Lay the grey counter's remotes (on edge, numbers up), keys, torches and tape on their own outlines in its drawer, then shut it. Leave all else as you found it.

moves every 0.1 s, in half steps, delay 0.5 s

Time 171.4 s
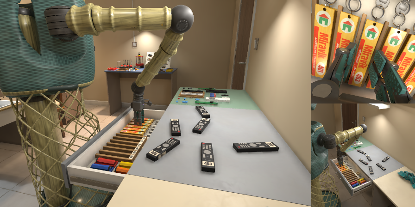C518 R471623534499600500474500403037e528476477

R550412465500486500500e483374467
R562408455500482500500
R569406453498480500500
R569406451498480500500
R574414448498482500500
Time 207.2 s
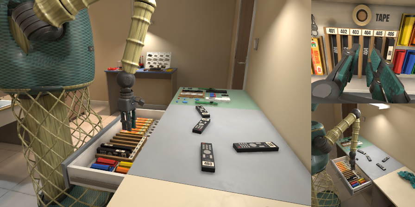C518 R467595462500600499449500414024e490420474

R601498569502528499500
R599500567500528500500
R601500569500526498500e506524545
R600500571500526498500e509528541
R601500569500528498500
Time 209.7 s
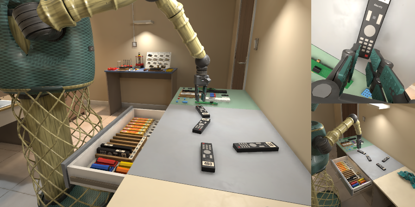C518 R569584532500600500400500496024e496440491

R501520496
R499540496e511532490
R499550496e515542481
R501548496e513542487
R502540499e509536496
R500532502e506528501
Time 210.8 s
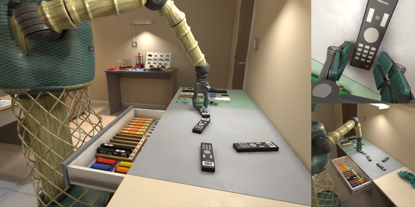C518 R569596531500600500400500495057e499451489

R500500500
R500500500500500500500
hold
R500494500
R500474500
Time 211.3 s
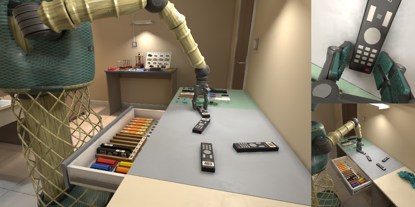C518 R569598531500600500400500495057e499453489

R496452499500498498500
R473442492501486496500e486432482
R443442480501474496500e480414473
R413456467499460494500e474406469
R392470460500448492500
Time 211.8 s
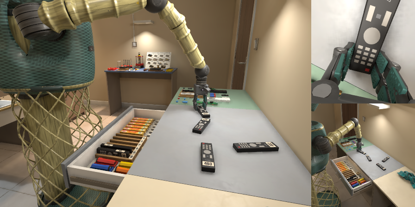C518 R569598531500600500400500496043e499452490

R382478459502444490500
R380480459504444491500
R380482459510448484500
R388484461518454478500
R410490470525466473500
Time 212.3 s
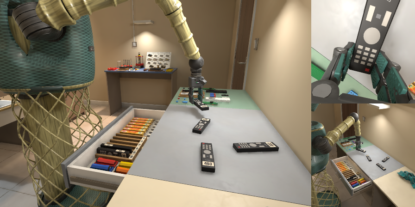C518 R558585527505600501403505478043e494433485

R437494481529482472500e482480531
R452498484532490471500e502502500
R457498483537492464500e528528445
R453498481545492459500e546556404
R450498478550494456500e557586384
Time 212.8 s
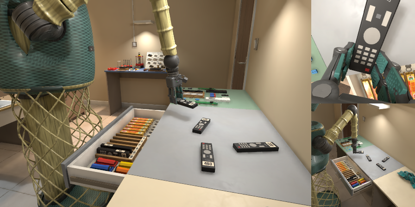C518 R527580515517597514427522435043e484411483

R447498481552494455500
R445498483554494455500
R443502480556492456500
R451520482553494459500
R466552486543496467500e522686425
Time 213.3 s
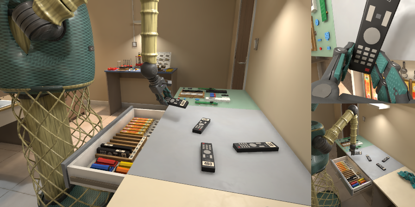C518 R512579510542578547449563442043e487414477

R483574494530498476500e513666462
R494578501520500486500
R498562501510500492500
R498542500
R500524500
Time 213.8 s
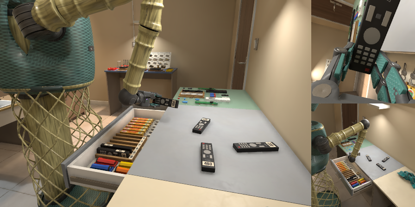C518 R497581505560521577487598483043e501461440

hold
hold
hold
hold
R500500500500500500522
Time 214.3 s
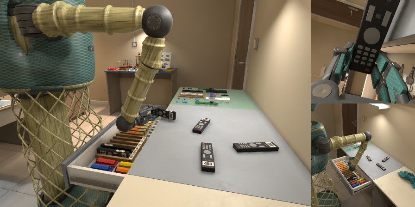C518 R495596505561505579497600496043e501483437

hold
hold
hold
R493498494495500505500
R483494484483500512500
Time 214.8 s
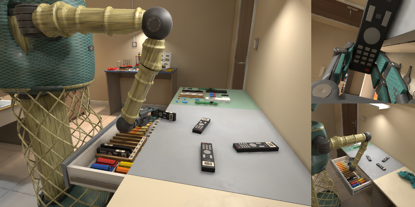C518 R496598505561505579497600495043e501483437

R481488483470500524500
R488482491457500533500
R496480499449500539500e498340592
R503480505445500542500
R509482504444500544500
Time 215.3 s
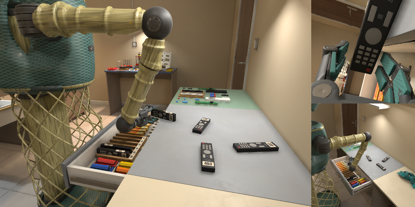C518 R495598504561507579496600494066e501482437

R516482502444500544500
R525486498445500542500
R532488495447500541500e442392624
R536492496450500537500e450424597
R538498497452500536500e467454552
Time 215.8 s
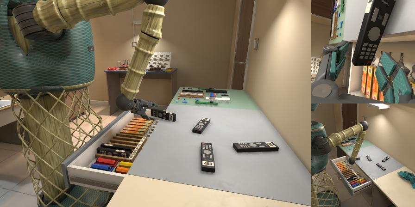C518 R493594502551554567468584457066e500449454

R533504498454500536500e487482511
R530504497460500529500
R523504499470500522500
R514502501483500512500
R506500501
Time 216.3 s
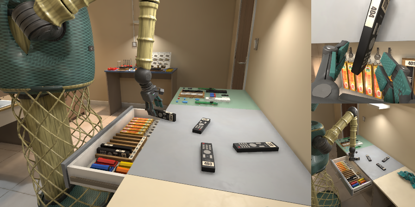C518 R499590500523592530444538427066e487417485

hold
hold
R500500500500500500460
R500500500500500500460
R500500500500500500460
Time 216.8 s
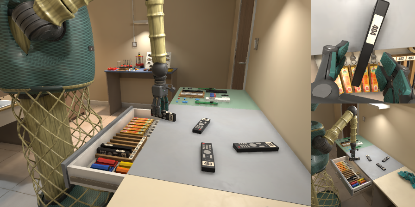C518 R506591500500600500439500421066e487416484

R500500500500500500466
hold
hold
R500498500
R497484497500498500500
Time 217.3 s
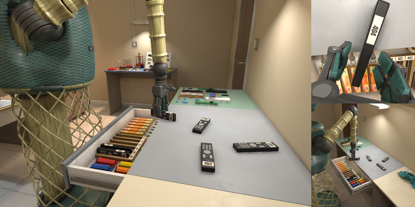C518 R506591500500600500439500421045e487416484

R490466491
R468468470500492500500
R443486445500486500500
R432498432500482500500
R428502429500480500500
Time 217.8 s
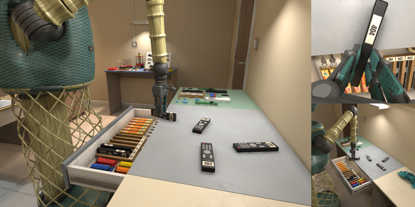C518 R506591500500600500439500421020e487416484

R428504429500482500500
R428502429498482501500
R428502429498482501500
R428502429500482500500e504518526
R427504429498482500500e512522501
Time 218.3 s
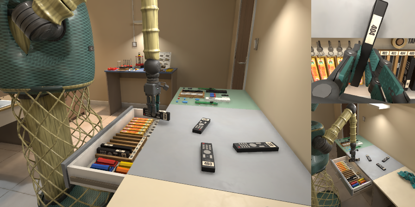C518 R493586488500600500448501414020e483409483

R428506429498482500500e520526478
R430524448500486502500e530546478
R435546472500490502500e539570485
R442564494498494500500e543592492
R449570508498498500500e542594487
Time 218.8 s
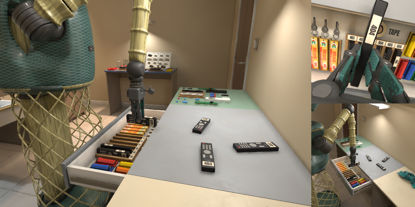C518 R472587466501600500466501406020e483412490

R456568512e538588480
R464560512e531578473
R471550509e524564469
R478540507e518552469
R486522505e509530480
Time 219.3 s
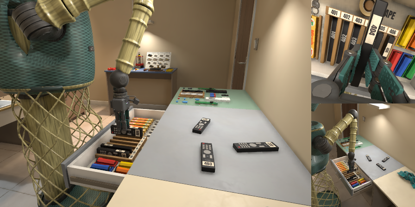C518 R456598459500600500474500404020e491426486

R496506501e504508493
Re500500498
hold
hold
R498500501
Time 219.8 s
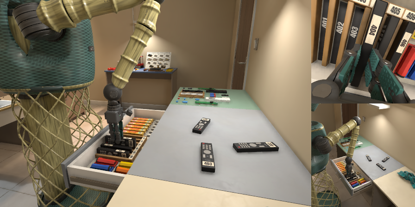C518 R448612462500600500474500404020e499446479

R493504502
R493506502
R496508501
R498510500
R500512500
R500512500e504512493
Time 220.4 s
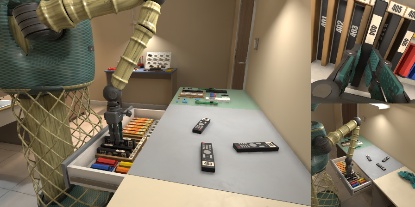C518 R448613462500600500474500404020e500448478

R500510500e503510486
R500510500e504510482
R500510500e505508481
R500510500e504510484
R500510502e501512494
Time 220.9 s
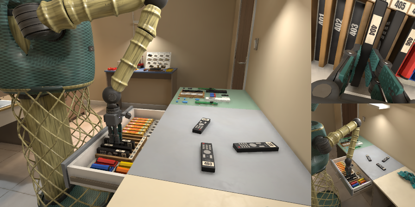C518 R447616462500600500474500404020e500451479

R500506502e501506502
R500498500
hold
hold
hold
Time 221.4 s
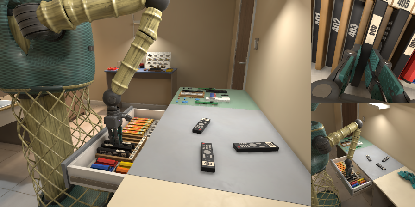C518 R447619462500600500474500404020e501454475

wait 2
R500500500500500500510
R500500500498500500504
hold
R500482502500500500500
R502458500
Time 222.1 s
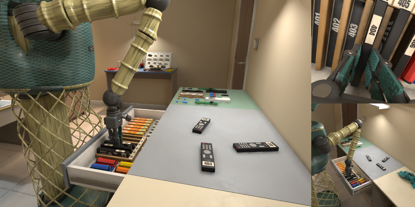C518 R447619462500600500474500404020e501455475

R523438497500490500500
R552426496500476500500
R579422496500466500500
R592422493500462500500
R599424491500458500500
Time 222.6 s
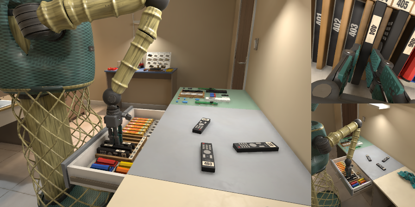C518 R447616462500600500474500404024e501453476

R603426492500458500500
R609440493500458500500
R615458491500456500500
R622478490500456500500
R624492491500458500500
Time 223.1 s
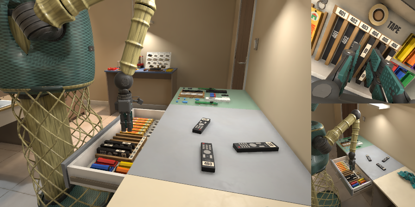C518 R465596461500600500500500400024e492425475

R626498491500458500500
R626500489500458500500
R624500489500458498500
R624500489499458498500
R619502492499460498500
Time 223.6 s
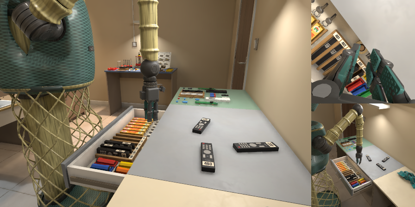C518 R496584458500600500540500408024e483407459

R614500495500462498500e512562433
R594500494500470498500e509554447
R567500494500478498500
R535500500500488498500
R512500503500496498500
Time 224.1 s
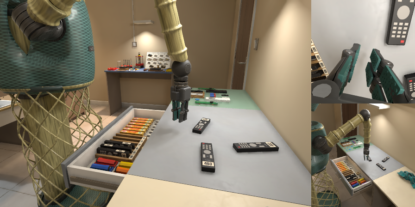C518 R530584455499600499573500431024e485416434

hold
hold
R500500502500500500533
hold
hold
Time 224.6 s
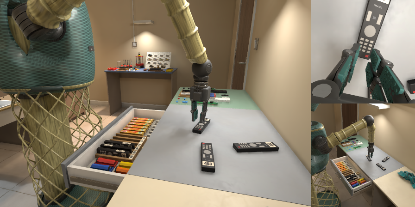C518 R549584454499600499586500448024e487429422

hold
hold
hold
R500506500
R500524500
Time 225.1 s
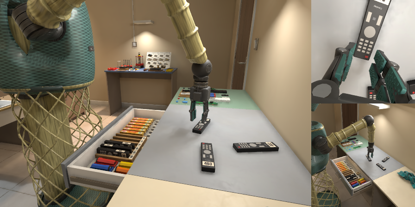C518 R549584454500600499586500449052e487429423

R500540500
R500548500
R500546500
R500538502500500498500
R500528502
R500514500
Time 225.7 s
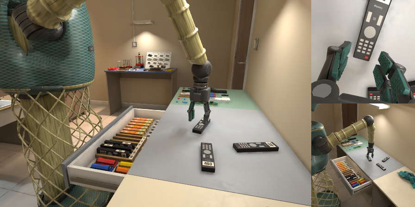C518 R549586454500600499586500449057e488430423

hold
hold
hold
R498500501
R498500501500500500478
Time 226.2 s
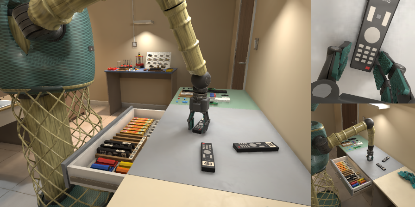C518 R549598454500600500586500449057e492438425

hold
hold
R500500500
R500492500
R500472500
R497450505500506500500
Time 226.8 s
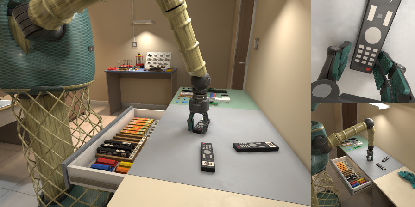C518 R549598454500600500586500449054e492439425

R484440517501520502500
R468446529503538505500
R455466541505554505500e490452533
R447482549505566505500e494458542
R444488552507570506500e495462548
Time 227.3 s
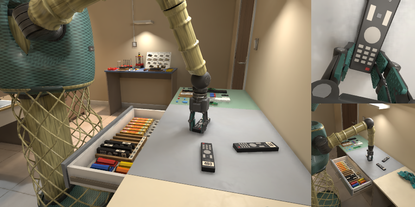C518 R549596454500600500586500449044e491437425

R442486552507570504500e492460550
R442486552508570502500
R442486552508570502500
R444486552510570500500
R444486552515568499500
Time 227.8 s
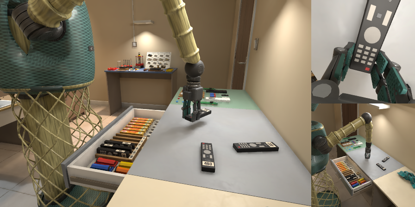C518 R540585462498600503559504419044e488423433

R442488552526564496500
R445492550535552490500
R458494539541532485500
R468496529541516483500e484558336
R473498526542510481500e480578333
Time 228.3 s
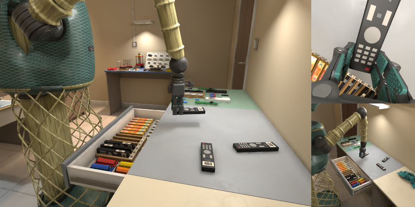C518 R524581476501599511496511401044e485412448

R474498531545510476500e476598334
R472498532548510472500e471618339
R468496531551510469500e469634357
R463496534556510464500e473648382
R460498538561512461500e490654423
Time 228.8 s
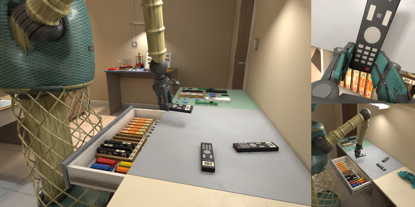C518 R511580488518591536460541418043e482416426

R460502540561512459500e513654472
R465516533552510461500e531646516
R474546523540506469500e533642526
R483568512530504478500e514642520
R491574502520502484500
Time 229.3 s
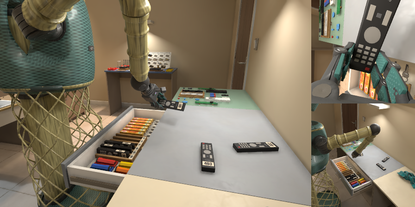C518 R502579498546554570471584454043e476453388

R496564499511500490500
R498546500
R500526502
R500512502
hold
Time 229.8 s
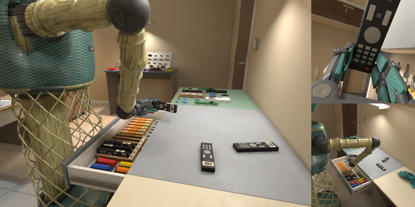C518 R496587505560512579492599491043e481483391

hold
R500500500500500498500
hold
hold
R500498500500500500522
